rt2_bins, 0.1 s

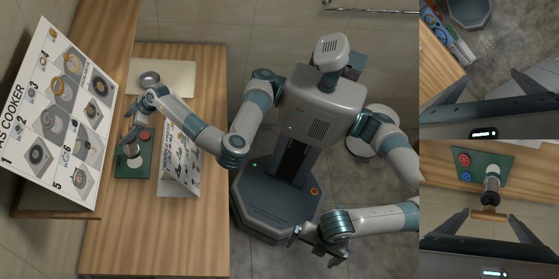R 487 -655 286, 26 -51 -82, 89 45 0, 118. L 646 161 347, 0 0 -100, 0 100 0, 128. Base. Camera 1101 -14 1505, -50 -22 -84, -45 89 4

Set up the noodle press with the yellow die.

0 123 133 138 128 128 128 20 128 128 128 128 128 128 0 128 128 128
